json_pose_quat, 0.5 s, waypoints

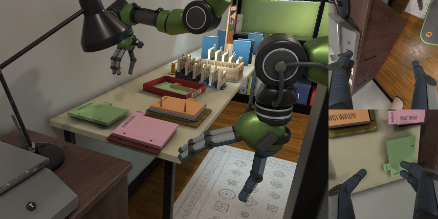R 553 -462 969, 8 20 -98, 43 88 22, 75, tips 0 -47 145, 12 45 147, -12 45 147. L 233 219 969, 59 -1 -81, -81 0 -59, 126, tips 0 75 145, 12 -74 147, -12 -74 147. Base. Camera 306 674 1286, 6 -92 -39, -100 -8 3
{"right": {"position": [0.553, -0.462, 0.969], "rotation": [0.019, 0.224, 0.968, 0.109], "gripper": 0.075, "thumb": [0.000, -0.047, 0.145], "index": [0.012, 0.045, 0.147], "middle": [-0.012, 0.045, 0.147]}, "left": {"position": [0.233, 0.219, 0.969], "rotation": [0.215, -0.672, 0.673, -0.223], "gripper": 0.126, "thumb": [0.000, 0.075, 0.145], "index": [0.012, -0.074, 0.147], "middle": [-0.012, -0.074, 0.147]}, "base": [0.000, 0.000, 0.000]}

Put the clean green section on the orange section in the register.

{"right": {"position": [0.603, -0.401, 0.985], "rotation": [0.038, 0.184, 0.958, 0.218], "gripper": 0.076, "index": [0.012, 0.046, 0.147], "middle": [-0.012, 0.046, 0.147]}}
